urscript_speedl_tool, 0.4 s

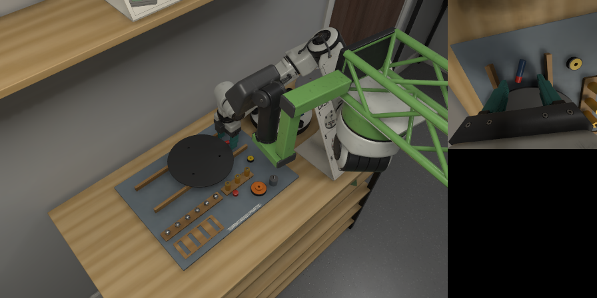R 1 1079 930, 0 100 0, 66 0 -75, 60. Base. Camera 1120, -1 77 63, 100 1 0

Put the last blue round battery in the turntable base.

speedl(in_tool([-0.137, 0.001, 0.000, 0.00, 0.00, 0.00]), a=5)
rq_move(93)
set_base([0.000, 0.000, 0.000])
